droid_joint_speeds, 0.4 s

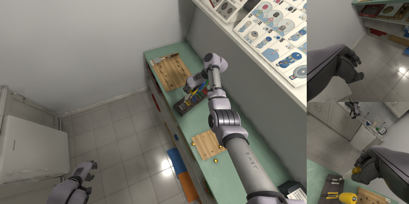R joints 53 12 45 44 -107 -101, 598 -294 323, 1 0 -100, -17 98 0, 24, tips 15 27 125, 22 66 126, 5 67 125, -11 40 66, -27 38 59. L joints -50 28 132 10 -55 20, 195 337 214, -21 0 -98, -98 4 21, 26, tips 15 -26 124, 22 -68 126, 5 -68 126, -11 -40 66, -27 -38 59. Torso joints 761. Base. Camera 222 -7 993, 44 -5 -90, -11 -99 0

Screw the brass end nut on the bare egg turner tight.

[0.12, -0.02, -0.24, -0.07, 0.00, -0.22, 0.96, 0.000, 0.016, -0.006, 0.001, -0.011, -0.004, 0.000, -0.007, -0.003, 0.000, -0.001, -0.004, 0.000, 0.000, -0.003, 0.00, 0.00, 0.00, 0.00, 0.00, 0.00, 0.72, 0.000, 0.000, 0.000, 0.000, 0.000, 0.000, 0.000, 0.000, 0.000, 0.000, 0.000, 0.000, 0.000, 0.000, 0.000, 0.000, 0.000, 0.000, 0.000]
